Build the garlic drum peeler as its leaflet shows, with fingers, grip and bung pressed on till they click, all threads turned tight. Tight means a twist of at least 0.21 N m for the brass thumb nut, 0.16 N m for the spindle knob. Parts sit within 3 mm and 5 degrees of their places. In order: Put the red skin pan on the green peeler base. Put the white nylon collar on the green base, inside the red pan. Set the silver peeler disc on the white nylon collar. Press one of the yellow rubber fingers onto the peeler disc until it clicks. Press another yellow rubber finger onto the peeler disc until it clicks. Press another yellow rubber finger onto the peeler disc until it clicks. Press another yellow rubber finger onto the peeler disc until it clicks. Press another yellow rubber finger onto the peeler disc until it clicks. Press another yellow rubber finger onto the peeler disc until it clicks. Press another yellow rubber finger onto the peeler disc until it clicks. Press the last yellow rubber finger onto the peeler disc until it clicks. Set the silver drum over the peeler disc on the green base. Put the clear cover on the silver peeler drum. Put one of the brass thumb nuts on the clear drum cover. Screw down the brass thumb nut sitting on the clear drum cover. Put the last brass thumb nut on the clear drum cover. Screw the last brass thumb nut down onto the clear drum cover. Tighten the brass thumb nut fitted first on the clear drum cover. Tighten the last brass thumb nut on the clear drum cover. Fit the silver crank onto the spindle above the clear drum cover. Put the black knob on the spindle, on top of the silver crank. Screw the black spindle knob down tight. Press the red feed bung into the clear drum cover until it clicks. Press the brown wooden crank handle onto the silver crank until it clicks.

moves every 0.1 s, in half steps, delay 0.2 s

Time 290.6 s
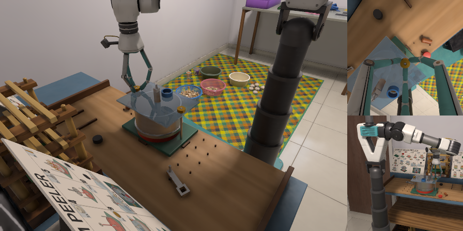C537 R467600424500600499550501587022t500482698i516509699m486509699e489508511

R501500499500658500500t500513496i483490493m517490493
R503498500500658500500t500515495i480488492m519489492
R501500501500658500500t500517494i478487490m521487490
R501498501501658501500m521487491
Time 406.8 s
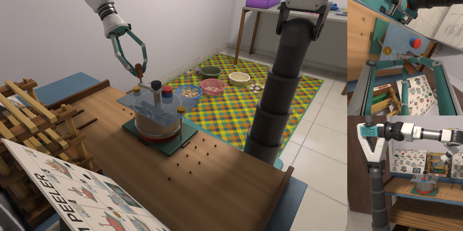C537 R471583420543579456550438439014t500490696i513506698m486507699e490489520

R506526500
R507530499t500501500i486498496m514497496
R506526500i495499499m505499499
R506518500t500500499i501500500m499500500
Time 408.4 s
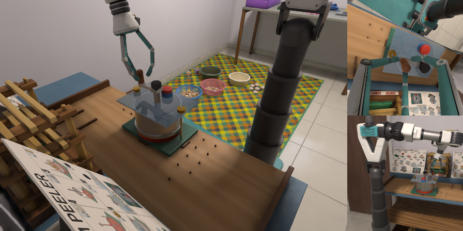C537 R472585420518597483563476426033t500477699i520511698m480511699e488492517

R504470496519502521500m499501500
hold
hold
hold
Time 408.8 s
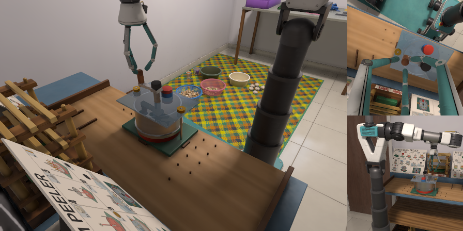C537 R472578419501600499564499423035t500475700i521512700m479512700e485495510

hold
R503500500t500504500i498498500m503498500
R504498499t500510500i493495500m507495500
R504498499500498500500t500505499i495497499m505497499
Rt500518493i478488491m522488491
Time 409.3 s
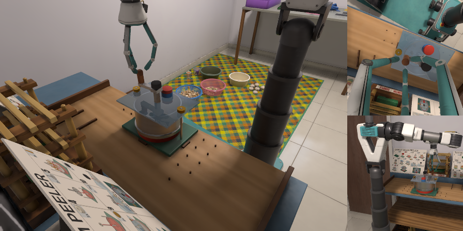C537 R472578419500600500564500424034t500477700i520512700m480512700e485496509

Rt500504500i497499500m503498500
R503500500500500500500i501501503m499501503
Rt500509497i488493496m512493496
Rt500499500i501500501m499501501
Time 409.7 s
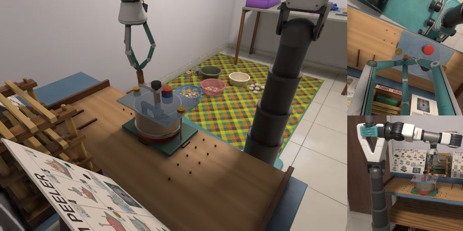C537 R472577419500600500565500424001t500492697i506503696m494503696e485496509

hold
hold
R503506500
R501510499500502500500
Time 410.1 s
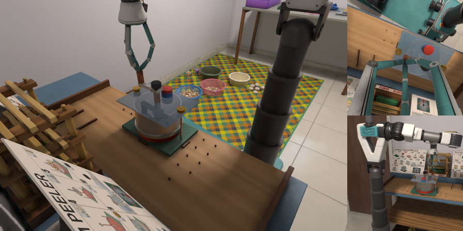C537 R472577419500600500565500424008t500489699i509505699m492505699e485496509

R500512500497502497500
R499512501495502494500
R497512505492500491500
R497512508489500488500i500501500
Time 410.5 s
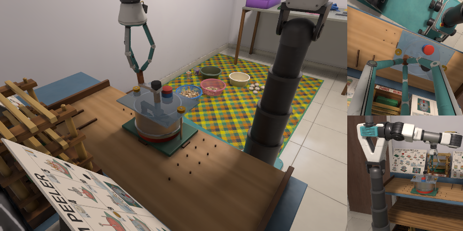C537 R472578419501600500564499424012t500487699i511506699m489506700e485496509

R497512508488500487500t500500501
R495512507488500487500
R497514505489500488500
R498516504491500490500t500501500i498499500
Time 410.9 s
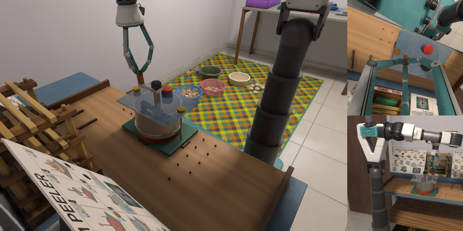C537 R471580419507600494564491424014t500487699i512507700m489507700e486494512

R500518503m501498500
R504520502i497498500
R506522500t500502499m502497499
R506524500i495496499
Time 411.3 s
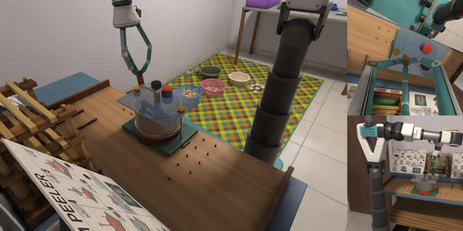C537 R471581420513599489563483424016t500486700i513508700m488508700e487492514

Rt500503499i493495498m505496499
Rm507496498
Ri492495497
Rt500502499i491495497m508496498
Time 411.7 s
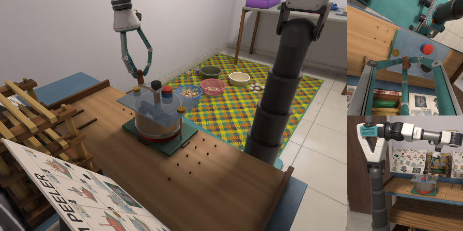C537 R471584420513598489563483424018t500487700i515508701m485507700e487493514

Ri490494497m509496498
hold
Rt500495500i495497497m504500498
Rt500491500i498499497m501502497
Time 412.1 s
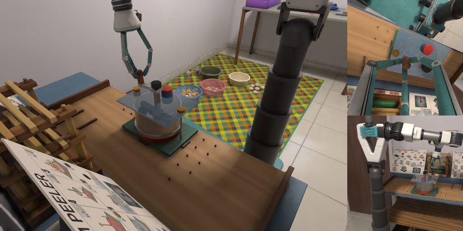C537 R471584420513598489563483424017t500487699i515508701m485507701e487493514

Rt500491500i499500497m500502497
Rt500496500i499501497m500502497
Ri499501498m500501499
Rt500501500i500501499
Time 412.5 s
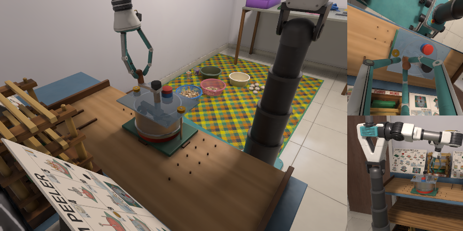C537 R471584420513598489563483424025t500479699i515508699m484509699e487493514

Ri500501500m499500500
Ri501501501m499500501
Ri502501502m498500502
Ri502501502
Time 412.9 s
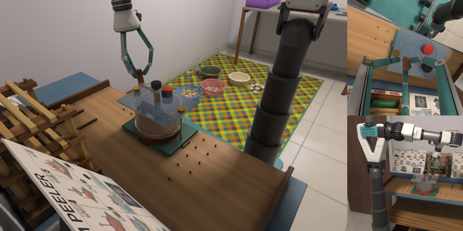C537 R471584420513598489563483424027t500478699i516509697m484511698e487493514

hold
R504500499501500501500t500497500i504502500m497502500
R507494496507500507500t500496500
R510486493513500515500
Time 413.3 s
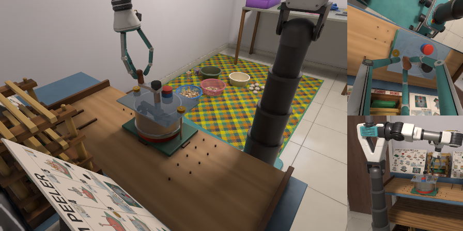C537 R471584420513598489563483424030t500478699i518511699m481511700e487493514

R513482491516500521500
R513480491517500522500m499500500
R510484493513500518500
R506488497
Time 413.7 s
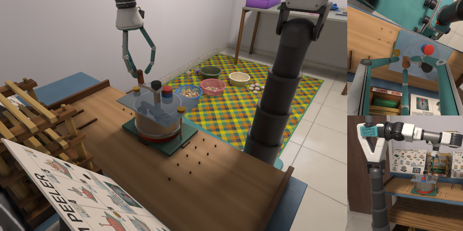C537 R471582419505600495564493424037t500475699i522513699m479513700e486495512

R504492499
R503492500
R503492500
R503492500
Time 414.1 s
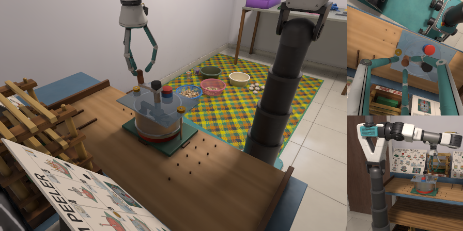C537 R472580419499600500564500423038t500475699i522513699m478513700e485497509

hold
hold
hold
hold
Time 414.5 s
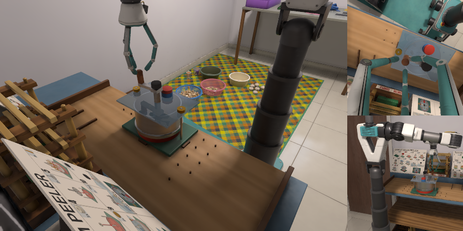C537 R472578419499600500564500423038t500475699i522513699m478513700e485496509

R503500500
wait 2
R503498500t500505500i496497500m505497500
R501498499t500511500i491495500m510494500
Rt500511500i490494500m510494500
Rt500505498i493496498m507496497
Rt500518493i477487490m523487489
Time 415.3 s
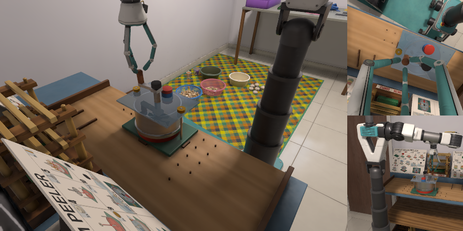C537 R472578419499600500564500423022t500483699i515509699m485508700e485496509

Rt500501500i498499500m502499500
Rt500506499i492495498m509495498
Rt500495503i506504503m494504503
Rm494504503
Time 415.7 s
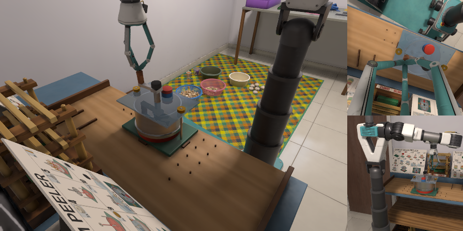C537 R471578419499600500564500423001t500491697i506503697m494503697e485496509

hold
Ri505504502
Ri505504503
R504504499
